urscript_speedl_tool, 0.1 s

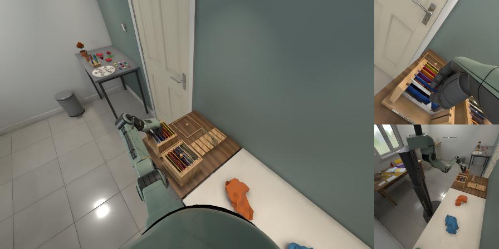R -205 743 608, 8 99 6, 74 -10 66, 11, tips 19 41 148, 31 71 150, 8 72 150, -13 48 77. Base. Head 17 47. Camera 889, 0 74 68, 100 0 0

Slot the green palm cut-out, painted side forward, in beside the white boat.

speedl(in_tool([-0.010, 0.023, -0.113, 0.00, 0.00, 0.00]), a=5)
rq_move(231)
set_thumb([0.000, 0.000, 0.000])
set_index([0.000, 0.000, 0.000])
set_middle([0.000, 0.000, 0.000])
set_ring([0.000, -0.001, 0.011])
set_base([0.000, 0.000, 0.00])
set_head([0.00, 0.00])
